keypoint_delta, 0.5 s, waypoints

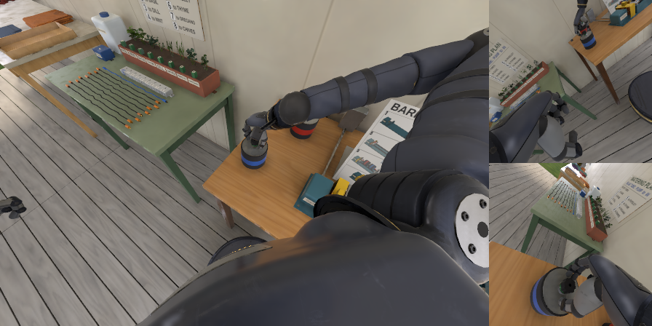R 38 449 368, 1 100 -1, -65 2 76, 41, tips 15 19 125, 23 75 125, 7 75 125, -10 41 65, -22 39 59. L -508 367 67, 0 100 0, -57 0 -82, 21, tips 17 -22 106, 17 -73 107, 6 -43 74, -10 -40 66, -22 -39 59. Base. Camera 1407, 0 85 52, 100 0 0

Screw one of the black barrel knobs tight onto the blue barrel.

R499499500514500536482499468t500500500i500500500m500500500r500500501l500500501 L499500500498500497503500504t499501500i500499500m500500500r500500500l500500500
